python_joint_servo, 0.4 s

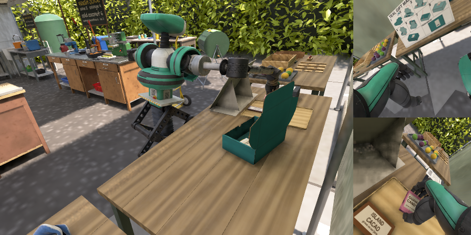R joints -23 94 17 92 112 -40 -31, 503 -467 77, 0 0 -100, 91 41 0, 61, tips 15 11 125, 21 86 126, 4 86 125, -13 85 122, -27 83 109. L joints 29 87 -22 126 104 -57 -28, 408 241 143, -1 -1 -100, -50 86 0, 62, tips 15 -9 124, 21 -85 125, 4 -85 125, -13 -86 122, -27 -88 109. Torso joints 215. Base. Camera -696 -1081 618, 52 72 -46, 78 -63 -9
right.servo_j([-0.405, 1.647, 0.290, 1.605, 1.955, -0.706, -0.547])
right.gripper.move(0.061)
right.move_thumb(0.015, 0.011, 0.125)
right.move_index(0.021, 0.086, 0.126)
right.move_middle(0.004, 0.086, 0.125)
right.move_ring(-0.013, 0.085, 0.122)
right.move_little(-0.027, 0.083, 0.109)
left.servo_j([0.514, 1.524, -0.376, 2.196, 1.818, -0.998, -0.484])
left.gripper.move(0.062)
left.move_thumb(0.015, -0.009, 0.124)
left.move_index(0.021, -0.085, 0.125)
left.move_middle(0.004, -0.085, 0.125)
left.move_ring(-0.013, -0.086, 0.122)
left.move_little(-0.027, -0.088, 0.109)
torso.move(0.215)
base.move(0.000, 0.000, 0.000)

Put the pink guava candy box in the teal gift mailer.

right.servo_j([-0.379, 1.190, 0.651, 1.742, 1.530, -1.113, -0.457])
right.gripper.move(0.046)
right.move_thumb(0.015, 0.024, 0.123)
right.move_index(0.021, 0.079, 0.126)
right.move_middle(0.004, 0.083, 0.125)
right.move_ring(-0.012, 0.083, 0.122)
left.servo_j([0.510, 1.529, -0.377, 2.197, 1.820, -0.992, -0.486])
left.move_thumb(0.015, -0.008, 0.124)
left.move_middle(0.004, -0.086, 0.125)
left.move_ring(-0.013, -0.087, 0.122)
base.move(0.000, 0.000, 0.001)
